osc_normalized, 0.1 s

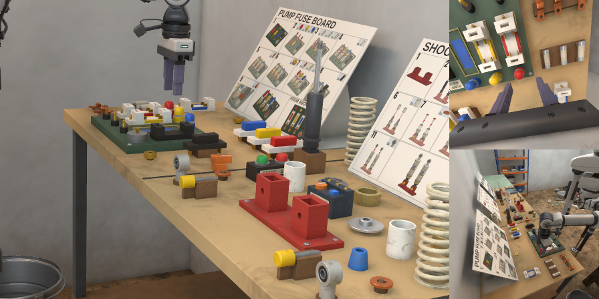R 740 -127 853, -1 1 -100, 57 82 0, 49. Base. Camera -728 -1085 1208, 84 46 -28, 50 -87 6

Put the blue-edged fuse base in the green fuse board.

[0.136, 0.014, -0.017, 0.000, 0.000, 0.000, 0.10, 0.000, 0.000, 0.000]
